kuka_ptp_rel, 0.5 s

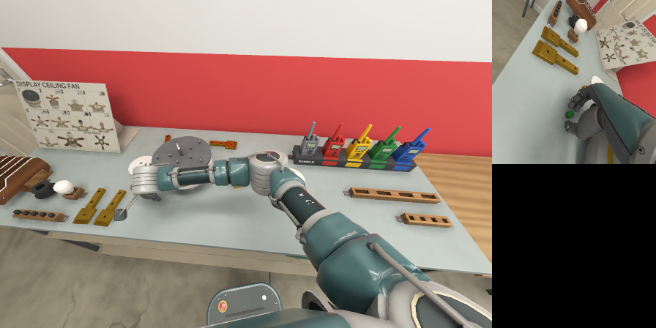R joints 68 -6 -91 80 40 -60 37, 485 286 816, 12 -7 -99, 57 82 1, 26, tips 15 26 125, 24 67 125, 6 67 125, -10 40 66, -21 39 59. Torso joints 658. Base. Head -9 50. Camera 129 -13 1375, 63 -10 -77, -16 -99 0

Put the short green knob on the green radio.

PTP_REL {A1 0.04, A2 -0.04, A3 0.03, A4 -0.06, A5 0.05, A6 0.00, A7 -0.05}
GRIP(0.0)
SET_thumb({thumb_x 0.2, thumb_y 8.3, thumb_z 0.1})
SET_index({index_x 0.0, index_y -7.3, index_z 0.4})
SET_middle({middle_x 0.0, middle_y -8.1, middle_z 0.1})
